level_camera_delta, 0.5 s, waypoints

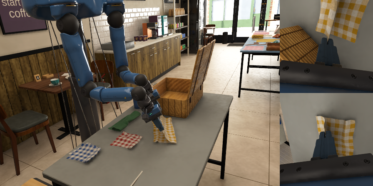R 69 567 995, 46 89 -2, -89 46 4, 2. L 80 567 1227, 46 89 -2, -89 46 4, 2. Base. Camera 1451, -3 34 94, 100 7 0

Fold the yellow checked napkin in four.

R477531500500498497498 L472531501500498497498
